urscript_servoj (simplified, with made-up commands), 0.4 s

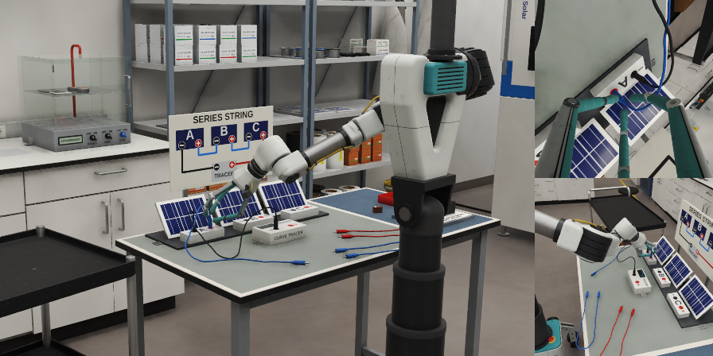R joints 69 27 -104 88 23 -43 73, 737 11 77, 64 27 -72, 66 29 69, 24, tips 0 -17 199, 16 10 200, -16 9 200. Torso joints 467. Base. Camera -960 1460 687, 69 -69 -22, -70 -71 1
servoj([1.1966, 0.4753, -1.8171, 1.5408, 0.4089, -0.7457, 1.2715])
rq_move(220)
set_thumb([0.000, -0.017, 0.199])
set_index([0.016, 0.010, 0.200])
set_middle([-0.016, 0.009, 0.200])
set_torso([0.467])
set_base([0.000, 0.000, 0.0000])

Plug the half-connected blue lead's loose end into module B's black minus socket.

servoj([1.3399, 0.5227, -1.8405, 1.7292, 0.6906, -0.9134, 1.1681])
rq_move(223)
set_thumb([0.000, -0.017, 0.200])
set_index([0.015, 0.009, 0.200])
